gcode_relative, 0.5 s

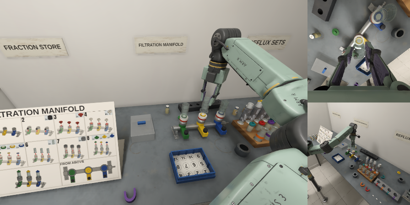R 690 -295 1063, 0 0 -100, -76 -65 0, 31. Base. Camera 244 -7 1354, 83 -7 -55, -8 -100 0

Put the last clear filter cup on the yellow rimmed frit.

G91 G1 X1.6 Y-0.8 Z-24.6 A0.0 B0.0 C0.0 S26.7
